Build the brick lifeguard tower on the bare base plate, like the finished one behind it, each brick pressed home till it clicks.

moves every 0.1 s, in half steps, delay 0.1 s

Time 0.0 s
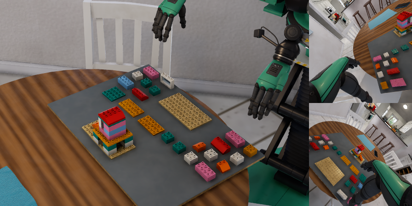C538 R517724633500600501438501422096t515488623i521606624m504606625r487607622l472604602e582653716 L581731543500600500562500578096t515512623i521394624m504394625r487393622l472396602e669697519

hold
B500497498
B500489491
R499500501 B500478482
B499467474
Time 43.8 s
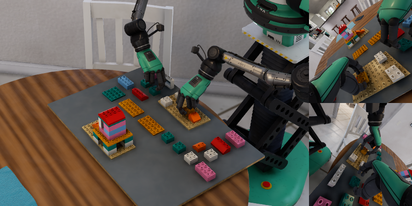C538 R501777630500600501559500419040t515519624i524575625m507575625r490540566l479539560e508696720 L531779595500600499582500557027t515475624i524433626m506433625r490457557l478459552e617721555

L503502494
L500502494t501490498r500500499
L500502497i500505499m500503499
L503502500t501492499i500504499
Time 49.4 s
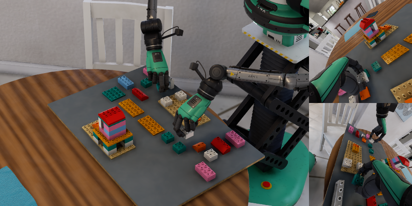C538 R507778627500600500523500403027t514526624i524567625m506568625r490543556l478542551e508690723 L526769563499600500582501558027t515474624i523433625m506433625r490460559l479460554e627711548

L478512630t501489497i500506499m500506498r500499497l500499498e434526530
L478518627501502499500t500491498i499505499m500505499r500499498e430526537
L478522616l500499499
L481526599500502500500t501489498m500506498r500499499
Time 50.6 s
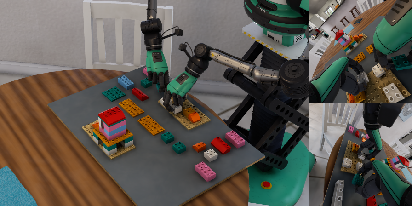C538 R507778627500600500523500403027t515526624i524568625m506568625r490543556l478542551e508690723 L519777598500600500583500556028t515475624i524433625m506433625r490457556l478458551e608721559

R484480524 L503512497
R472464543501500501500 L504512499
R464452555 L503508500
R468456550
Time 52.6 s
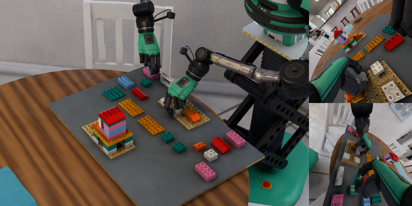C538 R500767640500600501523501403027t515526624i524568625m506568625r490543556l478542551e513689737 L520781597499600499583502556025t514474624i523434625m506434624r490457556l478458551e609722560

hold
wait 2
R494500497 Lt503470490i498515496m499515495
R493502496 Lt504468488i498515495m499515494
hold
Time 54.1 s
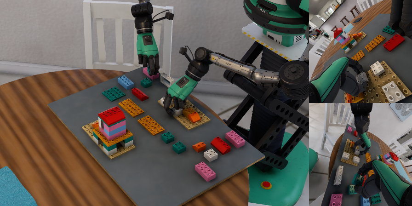C538 R499767639500600501522501402027t515526624i524568625m506568625r490543556l478542551e513689736 L520781597499600499583501556031t514477624i524432625m507432625r490457556l478458551e609722559

R520502486500524500500 L500488500t500504500i500495500m500494500r500501502l500501501
R530504479500540500500 L500476500i500495500r500502506l501502505
R539504474500548500500e497496491 L500468497r500500505l500501504
R543504470500552500500e496516493 L506462483r500501503l500501503
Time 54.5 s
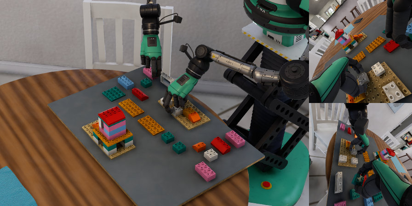C538 R504768635500600502498502400027t515526624i524568625m506568625r490543556l478542551e512686735 L520777597499600499583501556040t514481624i524426625m507426625r490459561l479460555e609721559

R543506470499556499500e495536489 L513458468r500500502l500500502
R542506468499558501500e492548480 L519456454r500500502
R547508463499568501500e485556459 L530470427r500500503l500500502
R555508456497578503500 L541488399
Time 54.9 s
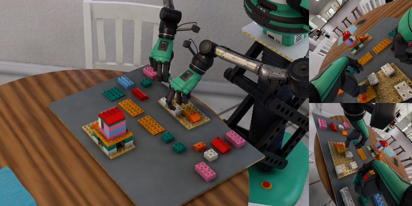C538 R513770629500600502458502409027t515526624i524568625m506568625r490543556l478542551e511695731 L524769588499600499583501556040t514481624i524426625m507426625r490459563l478460557e616716553

R556510454497580503500 L549508381501500499500r500500502l500500502e591476459
R553512457497572503500 L552520378r500500502e590476469
R540518470499552501500 L547528385r500501501l501500501e580482479
R524524485499532501500 L543530400r500501501e565490487
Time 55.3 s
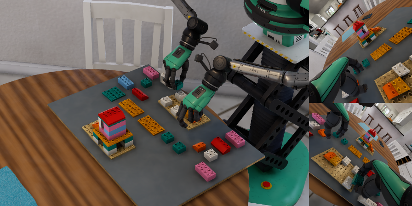C538 R524772620499600500420499440027t515526624i524568625m506568625r490543556l478542551e507704711 L534772563499600500583501556040t514481624i524426625m507426625r490459566l478460559e634712546

R509518494 L530524427l501501501e545492492
L519516454
L509508478500498500500
L504504493
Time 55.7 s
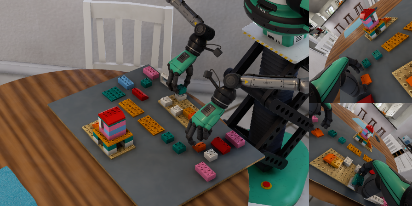C538 R525774620498600499417498445027t515526624i524568625m506568625r490543556l478542551e508706708 L538776553500600500583501556040t514481624i524426625m507426625r490460566l479461560e640710545

hold
L500498500
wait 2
R501500501
R503500503
hold
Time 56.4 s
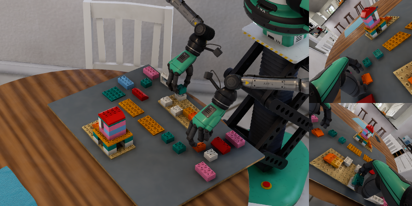C538 R525774620498600500417499444027t515526624i524568625m506568625r490543556l478542551e508706708 L538776552500600500582500557040t514481624i524426625m507426625r490460566l479461560e641710545

hold
L500500500
hold
R500502500501500499500 L500508500
R501510501500500497500 L500528500
R503516500500500497500 L500540500t501496500i500504500m500504500
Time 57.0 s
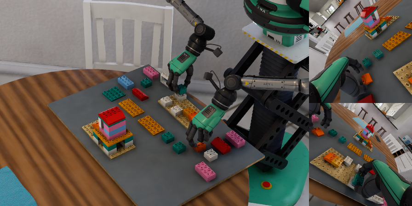C538 R525775620499600500417499444027t515526624i524568625m506568625r490543556l478542551e508706708 L538778552500600500582500557040t514481624i524426625m507426625r490460566l479461560e640711546

L500532500i500505500
R503502497 L500514500t500496500m500504500
R503500500 Lt500497500i500504500m500504500
R503500503 Lt500497500
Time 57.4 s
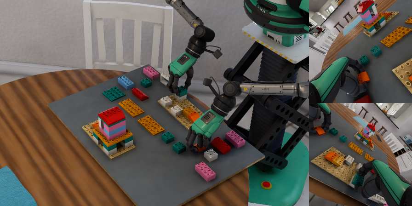C538 R526777620500600500417500444027t515526624i524568625m506568625r490543556l478542551e508707708 L538782552500600500582500557031t515477624i524431625m507431625r490460566l479461560e640713546

R500500506 Lt500497500
R496500504 L500494500500502500500t501490498i499505499m500504499r500500499l500500499
L501482501t502475492i498513496m499512495r500500497l500500498
R496500499t503523493i498488496m499488495 L498464507500512500500t504467487i497517494m499516493l501500497
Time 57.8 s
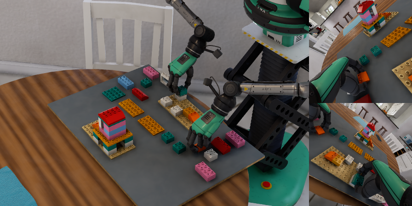C538 R525777620500600500417500444027t515526624i524568625m506568625r490543556l478542551e508707709 L538781552500600500583500556027t515474624i524433625m506432625r490460565l479461559e640713546

R499502496t505535486i497481494m499482492r500500501 L497446517500536500500t503471490i498515495m499514494r500500497
Rt505539483i497480493m499481491 L494438528500556500500t503473491i498515496m499514495r500500497l501499497
R501504499t505540482i498479493m499481492r499500500 L497448531500566500500t502476492i499514496m499513496r500500497
R503512500 L495462530500562500500t502479494i499512497m500510497r500500497l500500498
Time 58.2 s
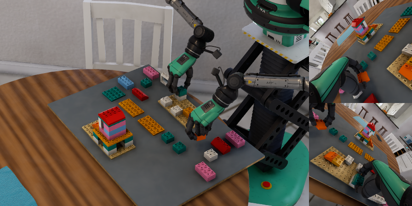C538 R525777620500600500417500444025t515526624i523567625m506567624r490543557l478542551e508707708 L538770557500600499597500526026t515474624i524433625m506433625r490460561l479460555e643707544

R503526500t505537484i498481493m500482492r500500499 L495478521500546500500t501483495i499510497m500508497r500500497l500500498e501480496
R503534500501500499500t505534486i498482494m500483493 L496488513500528500500t501486497i499508498m500507498l500500498
R503528500t504531488i499485495m500485494 Lt501489497i499506498m500505498r500499498l500499498
Rt504530489i499486496m499486495 Lt501490498i499506499r500499498
